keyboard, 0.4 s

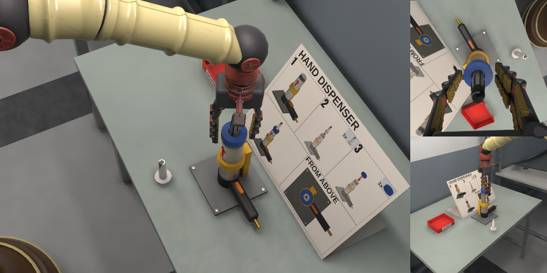R 89 1040 642, 0 100 -1, -100 0 1, 68. Camera 2041, 2 86 52, 100 -2 0

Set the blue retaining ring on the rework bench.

> a1 w1 e51
